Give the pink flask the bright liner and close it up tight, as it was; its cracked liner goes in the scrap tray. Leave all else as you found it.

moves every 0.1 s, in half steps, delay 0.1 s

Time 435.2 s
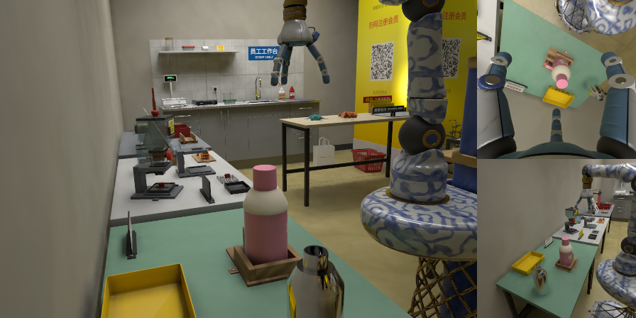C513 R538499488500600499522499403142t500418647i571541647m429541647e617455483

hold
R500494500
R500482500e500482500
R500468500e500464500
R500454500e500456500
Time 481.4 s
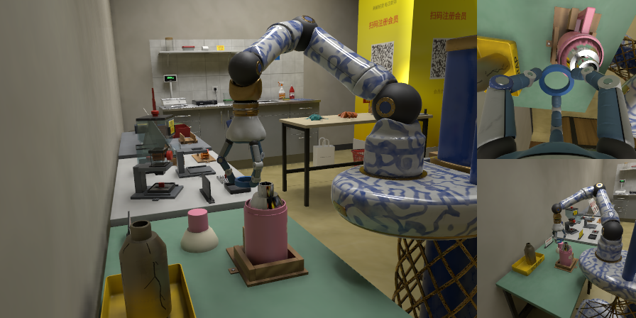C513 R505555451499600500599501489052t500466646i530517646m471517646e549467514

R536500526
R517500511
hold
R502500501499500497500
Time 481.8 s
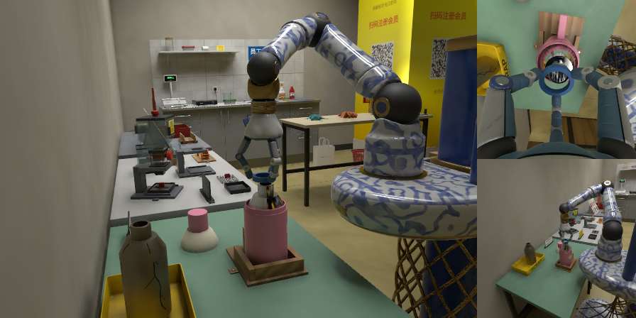C513 R513555457499600500599501488052t500466646i530517646m471517646e558465520

hold
hold
hold
hold
R501510503
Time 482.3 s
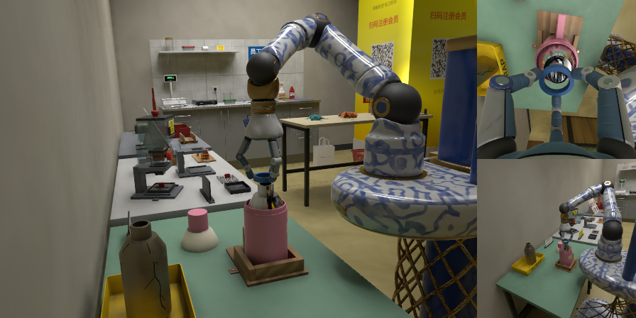C513 R514555457500600500599500488052t500466646i530517646m471517646e558465520

R502522505i488491496
R503530504
R502532501
R500530500
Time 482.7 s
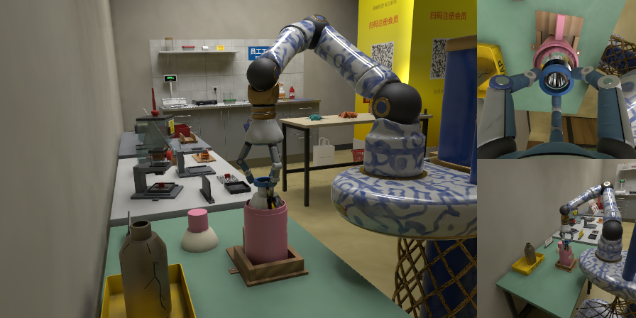C513 R514559458500600500599500489052t500466646i530517646m471517646e557466520

R500526500t500507498i490494497m509495498
R500516500t500502499i497498499m503498499
Rt500499500i501500500m499500500
Rt500499500i501501500m499501500
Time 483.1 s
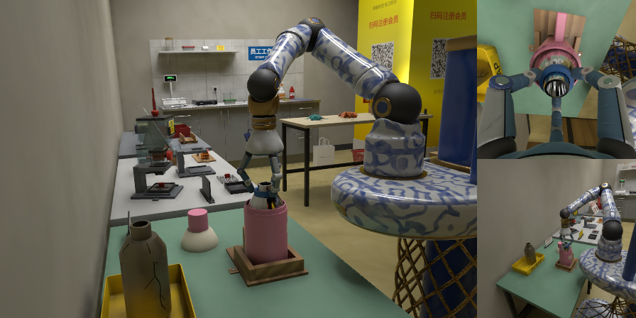C513 R514565458500600500599500488053t500465646i530517646m470517646e554468520

Rt500499500i501501500m499501500
Rt500498500i502501500m498501500
Rt500496500i503502500m497502500
Rt500497500
R500496500t500498500i502501500m497502500
R500486500t500493500i506504500m493504500
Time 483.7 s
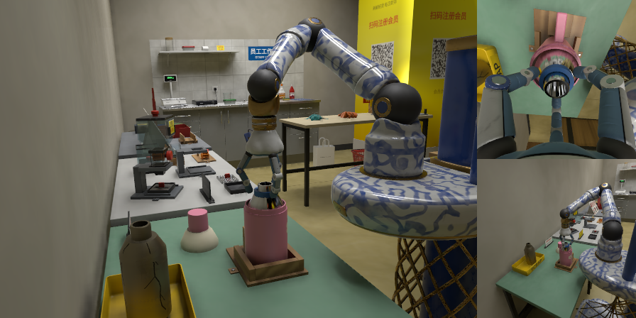C513 R514565458500600500599500488062t500461646i534519646m467519646e554468520

R500472500t500488500i511507500m489506500e509494505
R496456503t500484500i515509500m486508500e516490504
R490446506t500483500i516509500m484509500e521486502
R475454518t500482500i516509500m484509500e515496506
